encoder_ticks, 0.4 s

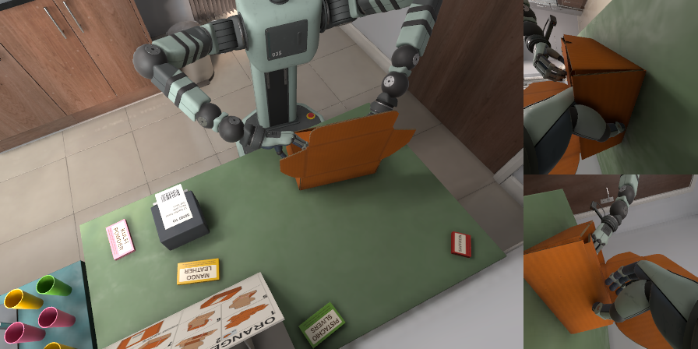R joints 124 49 44 104 -9 -19 -105, 554 -96 81, 49 41 -77, 3 88 48, 33, tips 13 18 104, 17 64 105, 4 63 105, -10 64 102. L joints 132 38 39 107 12 -9 -118, 556 119 22, 58 3 -82, 1 100 4, 5, tips 11 -28 105, 17 -44 106, 4 -45 104, -11 -45 102. Torso joints 517. Base. Camera 1023 -252 821, -51 5 -86, 24 97 -9
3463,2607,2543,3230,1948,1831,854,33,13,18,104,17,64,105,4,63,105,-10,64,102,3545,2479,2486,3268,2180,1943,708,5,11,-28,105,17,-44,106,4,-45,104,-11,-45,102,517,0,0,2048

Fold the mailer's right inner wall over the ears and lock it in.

3541,2525,2509,3244,2059,1877,842,33,12,17,105,17,63,105,4,60,106,-10,60,102,3522,2482,2477,3270,2166,1963,686,0,14,-46,99,17,-34,102,4,-43,104,-10,-43,101,516,0,0,2048
